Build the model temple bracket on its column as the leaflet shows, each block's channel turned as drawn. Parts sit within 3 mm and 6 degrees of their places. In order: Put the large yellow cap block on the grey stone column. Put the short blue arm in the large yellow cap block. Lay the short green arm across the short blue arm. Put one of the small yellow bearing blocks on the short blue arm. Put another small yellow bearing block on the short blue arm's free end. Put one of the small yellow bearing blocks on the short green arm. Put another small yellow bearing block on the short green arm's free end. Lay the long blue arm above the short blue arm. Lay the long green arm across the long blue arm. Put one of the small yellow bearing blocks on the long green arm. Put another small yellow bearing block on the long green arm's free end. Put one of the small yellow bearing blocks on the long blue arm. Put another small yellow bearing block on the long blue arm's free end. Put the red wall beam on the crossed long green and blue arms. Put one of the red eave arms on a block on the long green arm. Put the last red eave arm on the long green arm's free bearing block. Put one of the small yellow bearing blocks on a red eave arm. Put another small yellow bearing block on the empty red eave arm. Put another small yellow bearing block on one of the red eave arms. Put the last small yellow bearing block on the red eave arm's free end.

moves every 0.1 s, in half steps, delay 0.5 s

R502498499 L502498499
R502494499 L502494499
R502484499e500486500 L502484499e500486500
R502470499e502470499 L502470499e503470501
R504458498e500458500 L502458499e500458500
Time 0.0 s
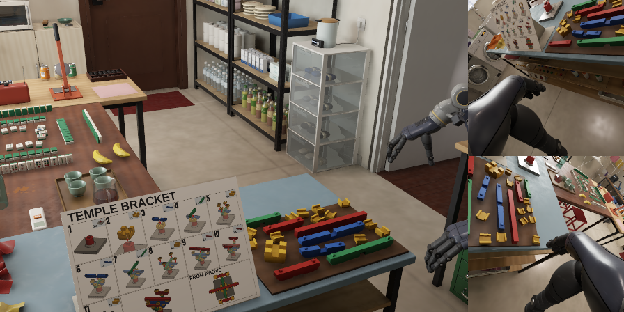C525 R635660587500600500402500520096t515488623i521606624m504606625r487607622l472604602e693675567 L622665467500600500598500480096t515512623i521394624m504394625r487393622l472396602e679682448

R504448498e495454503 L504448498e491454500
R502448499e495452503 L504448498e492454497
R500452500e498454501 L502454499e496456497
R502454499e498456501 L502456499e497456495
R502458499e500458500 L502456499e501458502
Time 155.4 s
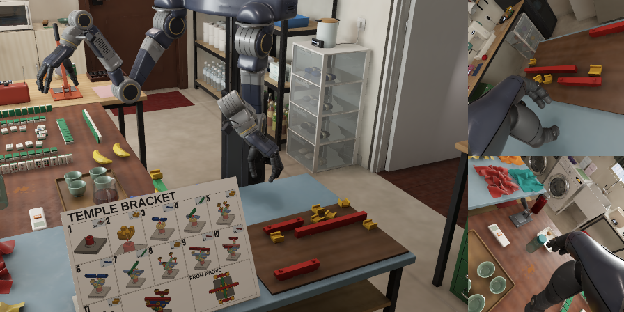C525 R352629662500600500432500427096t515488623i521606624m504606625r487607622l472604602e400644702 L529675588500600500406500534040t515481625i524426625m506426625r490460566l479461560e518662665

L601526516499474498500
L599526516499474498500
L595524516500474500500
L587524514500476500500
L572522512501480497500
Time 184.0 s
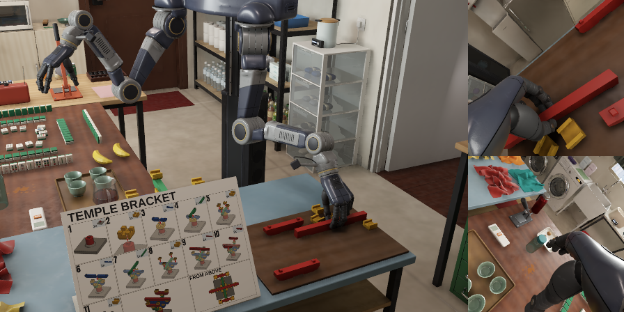C525 R352629662500600500432500427096t515488623i521606624m504606625r487607622l472604602e400644702 L575701566501600500457501590015t515469625i524439626m507439626r490460566l479461560e514661647

L496480502i499509497r500500497l501500498
L489462501t502484495r500500497l500500498
L467454496
L442456495r500499497l500500498
L422454495
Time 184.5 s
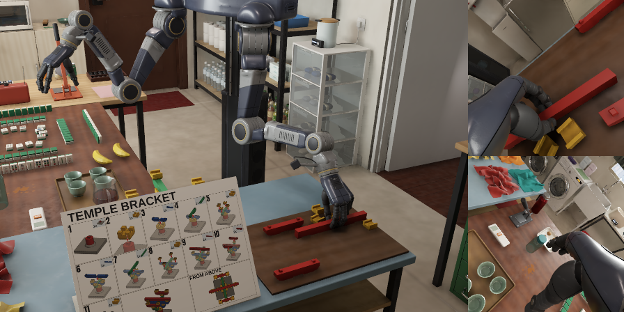C525 R352629662500600500432500427096t515488623i521606624m504606625r487607622l472604602e400644702 L575701566501600500457500590013t515467624i523439626m506439626r490460563l479461557e514661647

L411454494500502500500r500499498l500499498
L404454491
L404456491
L403456492r499499499l500499499
L403458492
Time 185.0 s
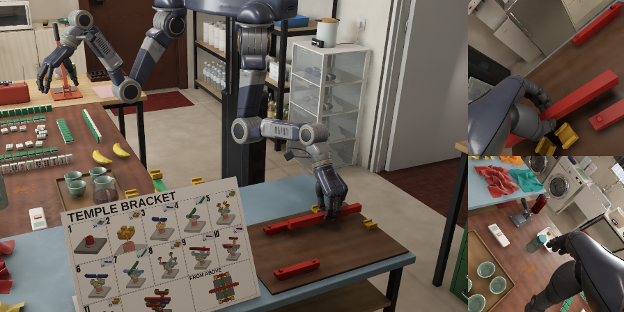C525 R352629662500600500432500427096t515488623i521606624m504606625r487607622l472604602e400644702 L565691564501600500457501590013t515467625i524439626m506439626r490460559l479460553e513662651

L403456492501502502500
L403456492r500498499
L403456492
L404456491
L404458491
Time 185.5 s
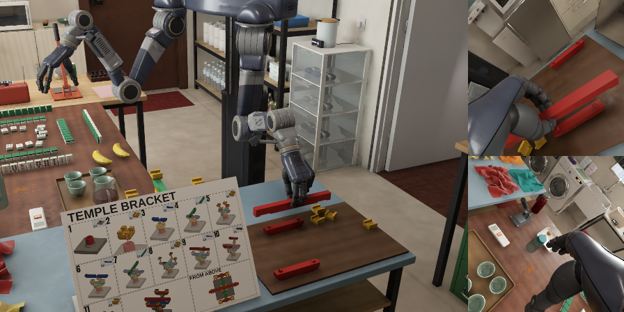C525 R352629662500600500432500427096t515488623i521606624m504606625r487607622l472604602e400644702 L539679562501600499458501591013t515467625i524439626m506439626r490459557l478459552e513662654

L403458492
L403456492500502500500
L403456492
L403456492
L403458492
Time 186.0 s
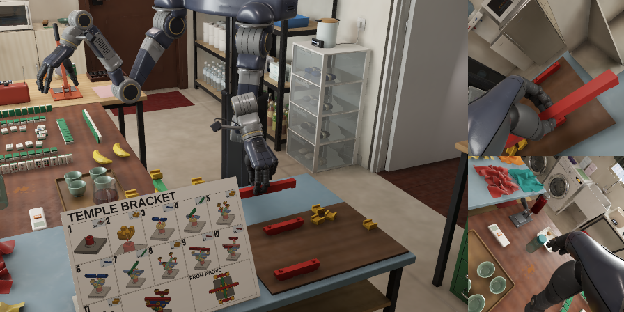C525 R352629662500600500432500427096t515488623i521606624m504606625r487607622l472604602e400644702 L512667559501600500459501591013t515467625i524439626m506439626r490457556l478458551e508660646

L403462492501502502500
L403466492
L403478492
L410494493
L431516496
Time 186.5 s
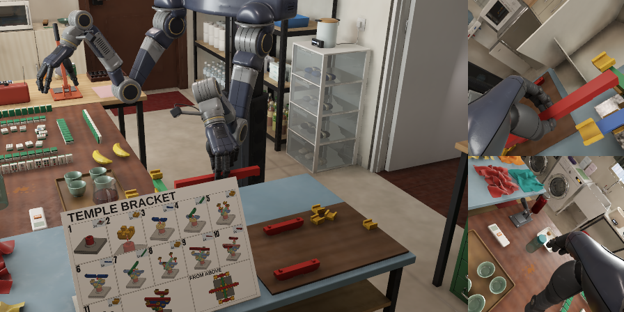C525 R352629662500600500432500427096t515488623i521606624m504606625r487607622l472604602e400644702 L485656556501600500459501591013t515467625i524439626m506439626r490457556l478458551e495654634

L456534497
L479538499498502501500
L496534500
L503518501
hold
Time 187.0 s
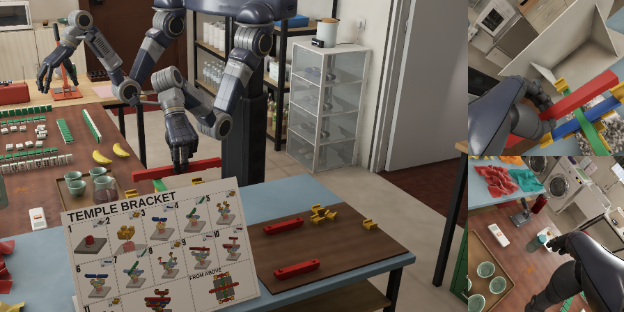C525 R352629662500600500432501427096t515488623i521606624m504606625r487607622l472604602e400644702 L457652553501600501460500592013t515467625i524439626m506439626r490457556l478458551e484647628

hold
L503500501512496507500
L504502498524494513500
L504504498518496509500
L503506501
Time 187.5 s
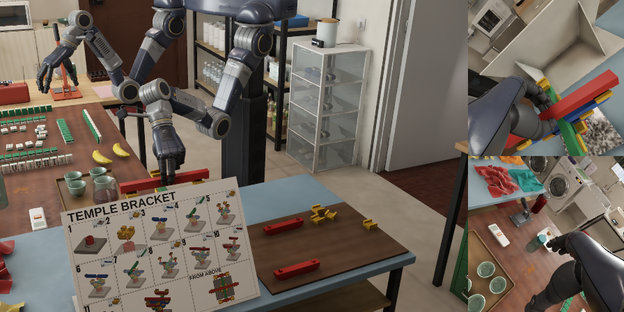C525 R352629662500600500432500427096t515488623i521606624m504606625r487607622l472604602e400644702 L454659552501600500461500592013t515467625i524439626m506439626r490457556l478458551e485649630

L502506504
L501504502
L502502499497502499500
L504502498495500498500
L503502501488500494500
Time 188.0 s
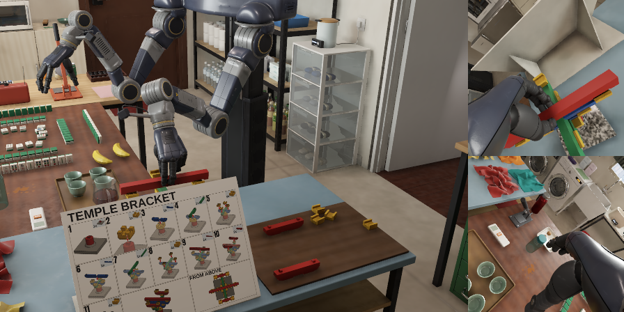C525 R352629662500600500432501427096t515488623i521606624m504606625r487607622l472604602e400644702 L454660552494599511458487590013t515467625i524439626m506439626r490457556l478458551e483646627

L499502507483500493500
L500502509484500494500
L502502508489500496500
L502502504495500498500
L500502500
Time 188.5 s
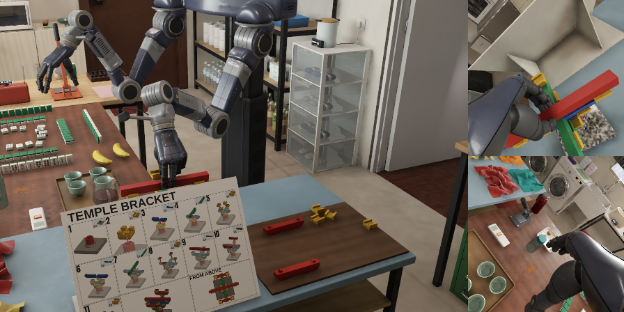C525 R352629662500600500432500427096t515488623i521606624m504606625r487607622l472604602e400644702 L454661552496600509458490590013t515467625i524439626m506439626r490457556l478458551e484647629

hold
hold
hold
L504500503t502488496i499506498m499506497
Lt501496499i500502499m500502499
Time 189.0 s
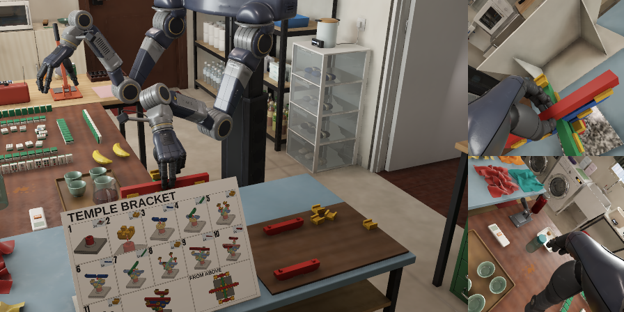C525 R352629662500600500432500427096t515488623i521606624m504606625r487607622l472604602e400644702 L454663553500600498458501591013t515467625i524439626m506439626r490457556l478458551e486650632

L503498501t500501500i500499500m500499500
Lt500502500i500498500m500498500
Lt500503500i500497500m500497500
Lt500504500i500496500m500496500
Lt500505500i500495500m500495500r500502504l501502502
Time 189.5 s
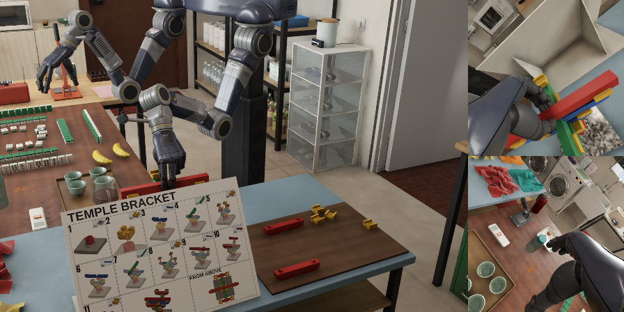C525 R352629662500600500432500427096t515488623i521606624m504606625r487607622l472604602e400644702 L454663553500600498458501591015t515468625i524439625m506439625r490457556l478458551e486650632

Lt500503500r500501503l501503503
Lr500502507l500502505
Lr500500504
Lr500500504l501500503
Lr500500502l501500502
L501496502r500500502
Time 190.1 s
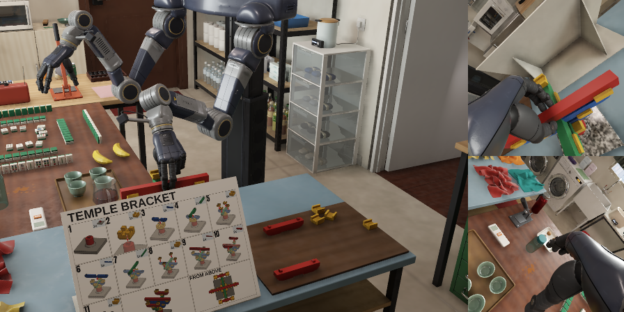C525 R352629662500600500432500427096t515488623i521606624m504606625r487607622l472604602e400644702 L454663552500600498458501591026t515474625i524433626m506433626r490458558l478460552e486650632

L501478502r500500502l500500502
L505458502
L517442503r500501501
L536438505r500501501
L566456508
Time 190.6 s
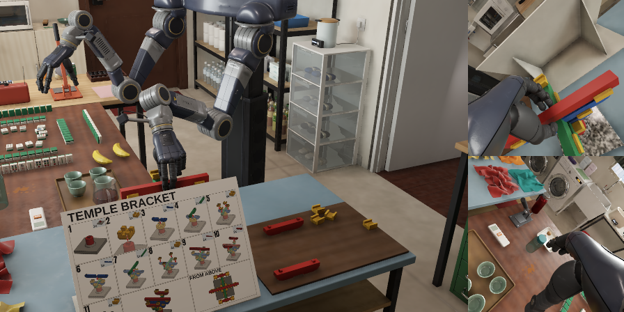C525 R352629662500600500432500427096t515488623i521606624m504606625r487607622l472604602e400644702 L454662552500600499458501591027t515474625i524432626m506432625r490459564l479461558e486650632

L593482513502498499500
L604506514
L604522514
L602532513500498500500
L600536514
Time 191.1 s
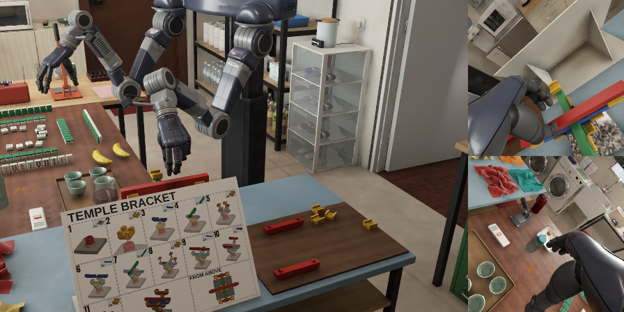C525 R352629662500600500432501427096t515488623i521606624m504606625r487607622l472604602e400644702 L462649553500600498458502591028t515474625i524432626m506432625r490460566l479461559e485648629

L600538514
L600538514
L600538514500498500500
L600540514
L600540514
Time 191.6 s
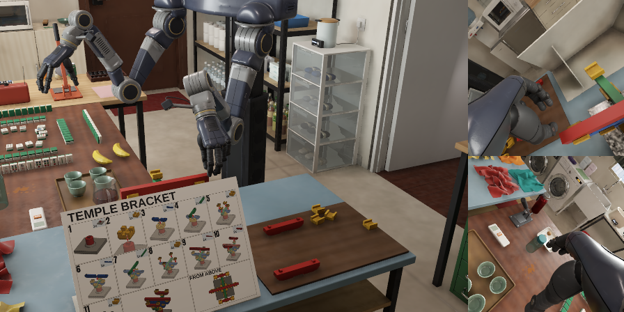C525 R352629662500600500432501427096t515488623i521606624m504606625r487607622l472604602e400644702 L490655557500600499457501590028t515474625i524432626m506432625r490460566l479461559e498656636

L600542514
L597546513500498500500
L593550513
L584558513
L572562512
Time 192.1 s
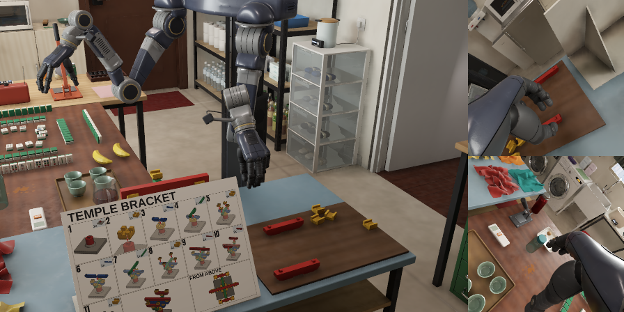C525 R352629662500600500432500427096t515488623i521606624m504606625r487607622l472604602e400644702 L517666561500600499456501590028t515474625i524432626m506432625r490460566l479461559e509661648

L554560510
L537556507500498500500
L520548504
L508536503
L504518503499500498500
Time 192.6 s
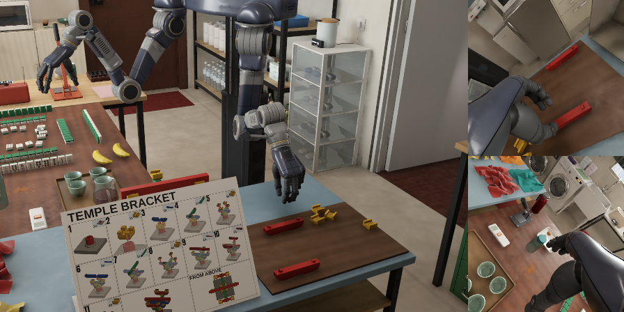C525 R352629662500600500432500427096t515488623i521606624m504606625r487607622l472604602e400644702 L541681564500600500456500590028t515474625i524432626m506432625r490460566l479461559e514662657

L501504502
hold
hold
L501508502
L499518503
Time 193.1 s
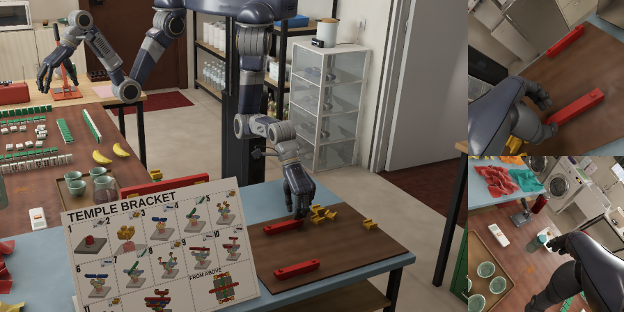C525 R352629662500600500432501427096t515488623i521606624m504606625r487607622l472604602e400644702 L546693565500600500455500589028t515474625i524432626m506432625r490460566l479461559e515662661

L499524503501500502500
L501524502
L503522501500500500500
L501518502
L501512502
